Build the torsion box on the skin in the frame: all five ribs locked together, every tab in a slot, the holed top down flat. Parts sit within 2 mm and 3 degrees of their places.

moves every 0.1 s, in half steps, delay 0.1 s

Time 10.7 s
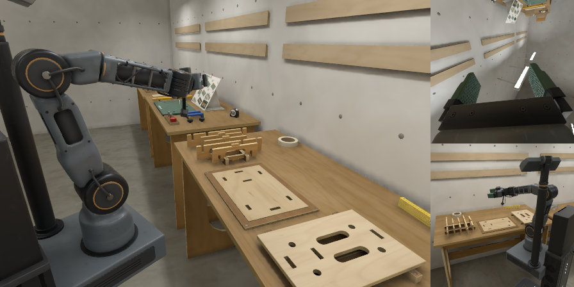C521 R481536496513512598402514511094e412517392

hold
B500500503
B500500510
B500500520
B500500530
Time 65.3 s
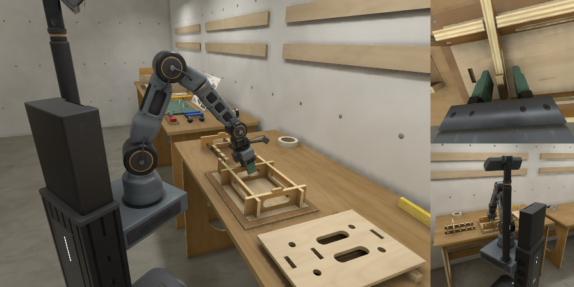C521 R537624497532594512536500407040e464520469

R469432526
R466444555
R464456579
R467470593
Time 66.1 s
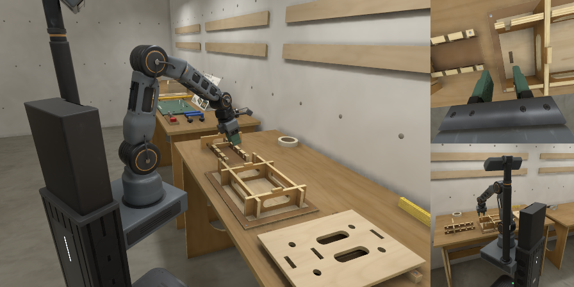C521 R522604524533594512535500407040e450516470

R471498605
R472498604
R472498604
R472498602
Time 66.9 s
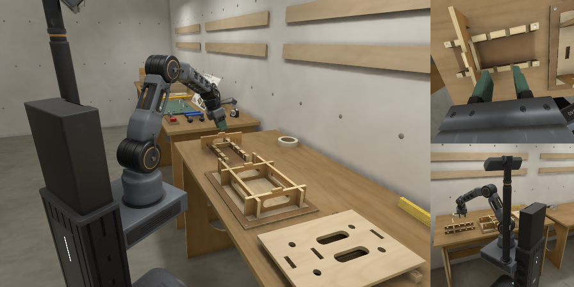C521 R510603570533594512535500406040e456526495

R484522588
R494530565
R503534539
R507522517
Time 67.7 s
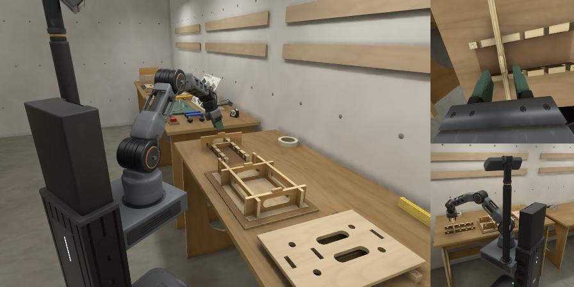C521 R507610591533593513535500406040e459538511

R512534505
R517550507
R520556507
R517550507
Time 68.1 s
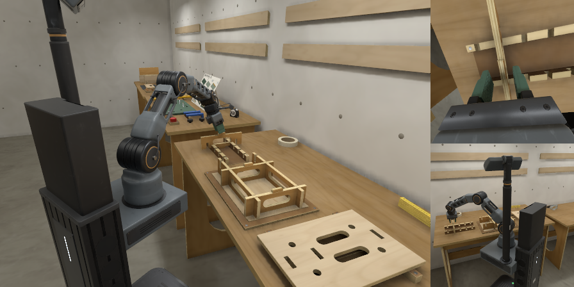C521 R509616592533593513535500406040e461541513

R514538504500500500460
R508522502
R505512502
hold
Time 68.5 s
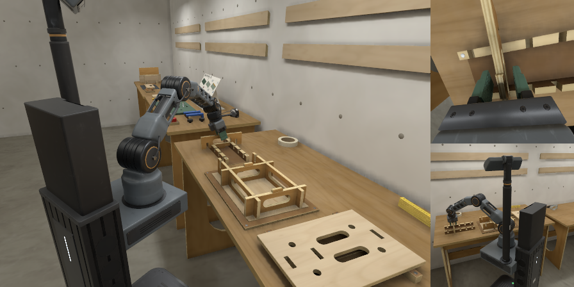C521 R512625593533593513535500406040e463546516

hold
hold
hold
hold
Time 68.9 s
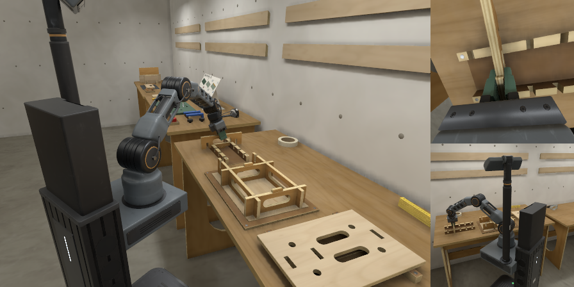C521 R512626593533593513535500406012e463546516

hold
R500468500
R500432500
R500408500
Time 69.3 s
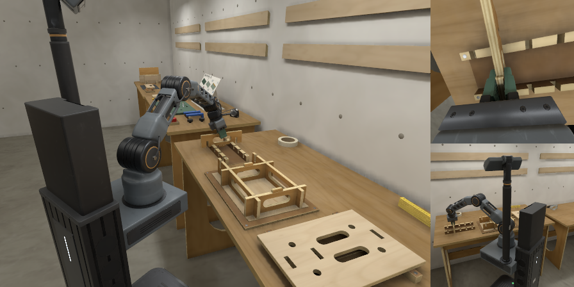C521 R512623594533593513535500406012e463545516

R501402502
R501412502
R500432500
R500464500
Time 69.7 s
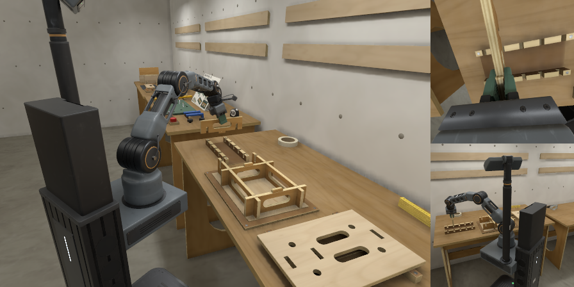C521 R512602593533593513535501406012e461540512

R500488500
hold
hold
R507494467
R515490432
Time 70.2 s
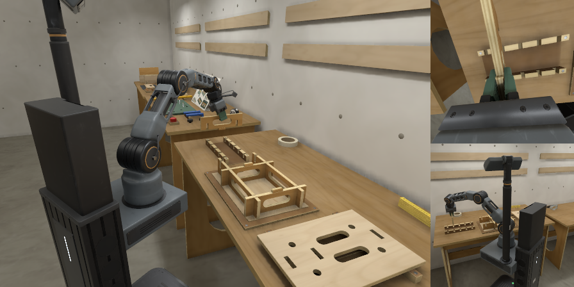C521 R512599594533593513535500406012e461539511

R522482411
R525482404500500500500
R525484400
R524486398
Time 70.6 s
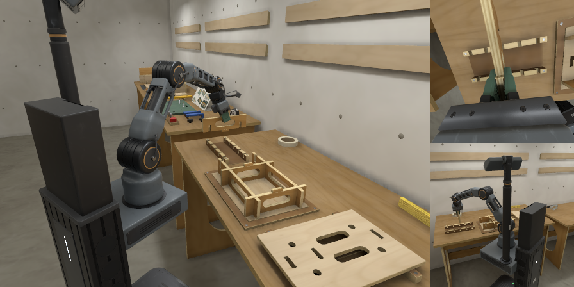C521 R516596579533593513535501407012e460529498

R522488399
R524490398
R526492397
R525496400
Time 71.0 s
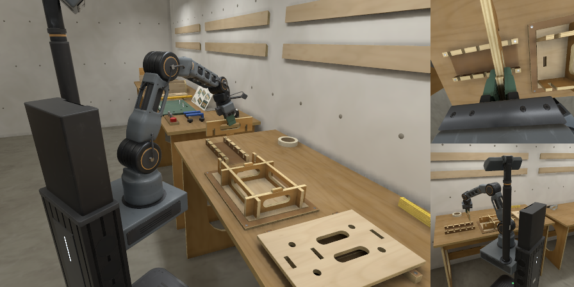C521 R522593553534593514536501407012e456521483

R524504398
R525512400
R523524408
R519536419
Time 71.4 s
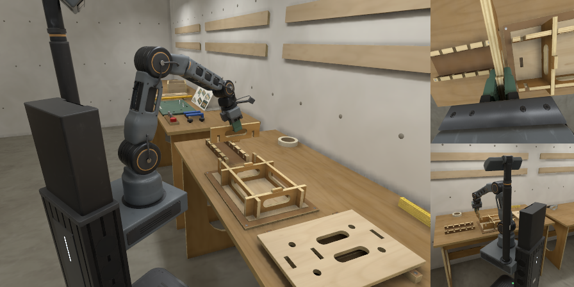C521 R528594531534593514536501407012e452517472

R512548443
R506556469
R503558489
R501550497
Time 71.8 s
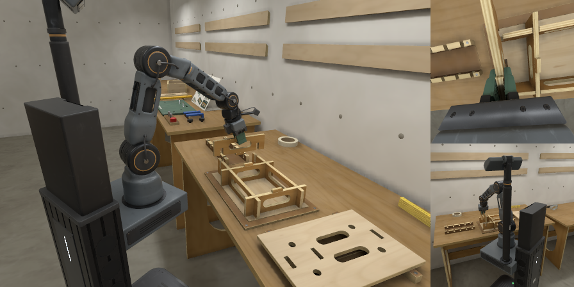C521 R531605518534593513535500406012e453517470

R500544500
R498538501
R500522500
hold
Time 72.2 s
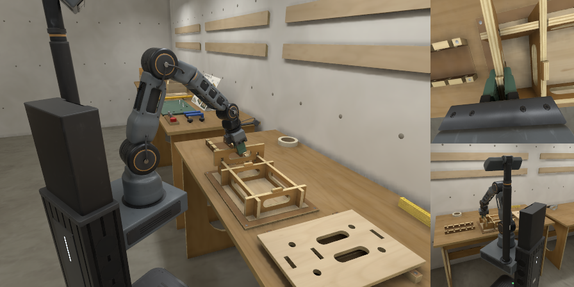C521 R531615517534593513535500406012e458518473

hold
R500500500
hold
R500502500
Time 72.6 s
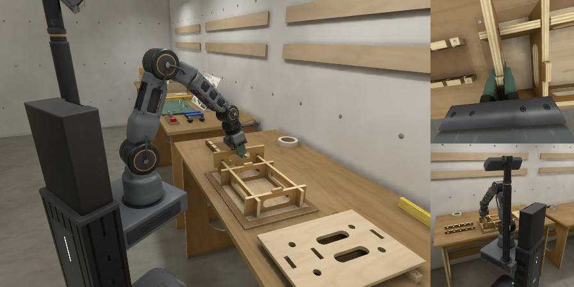C521 R531616517534593513535500406012e458519473

R500504500
R500508500
R498510501
R498510501
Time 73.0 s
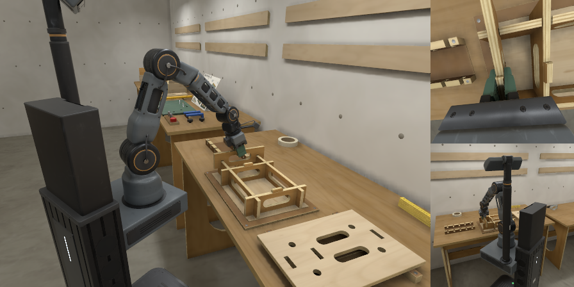C521 R531617517534593513535500406012e459519474

R500510500
R500512500
R500512500
R500510500
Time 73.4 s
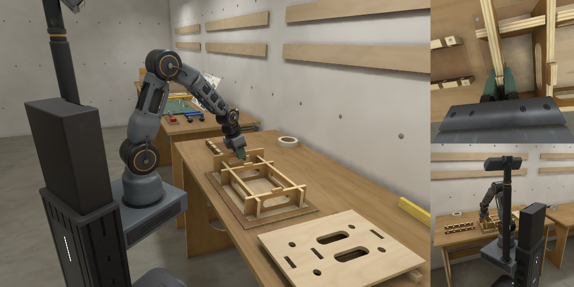C521 R531620517534593513535500406012e460519475

R500510500
R500510500
R500510500
R500510500
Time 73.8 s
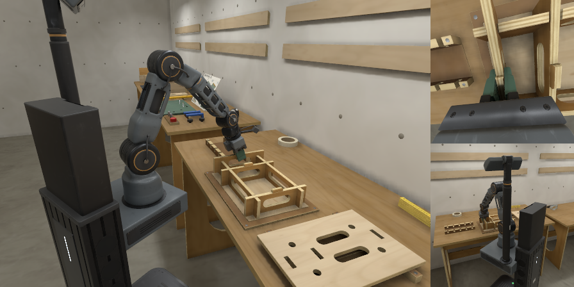C521 R531622518534593513535500406012e461520475

R500510500
R499510498
R499510498
R500512500
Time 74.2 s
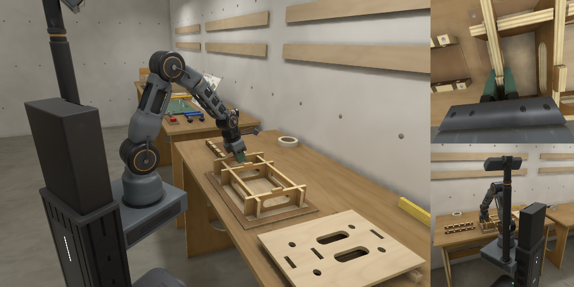C521 R531625517534593513535500406012e463521476

R500512500
R500508500
R500504500500500500528
R500502500
hold
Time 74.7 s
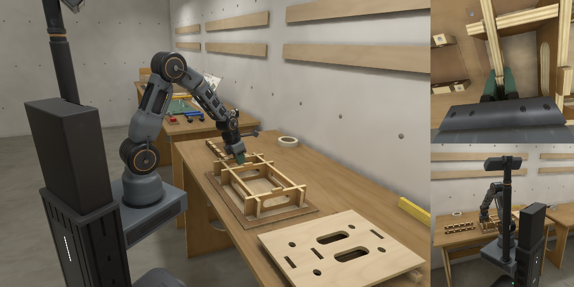C521 R531626517534593513535500406012e464521477

R500500500
hold
hold
hold
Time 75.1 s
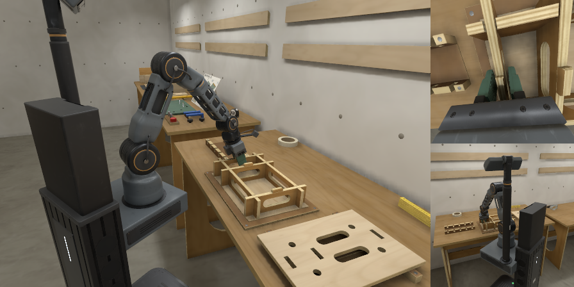C521 R531627517534593513535500406029e464521477

hold
hold
R488468495
R478436489
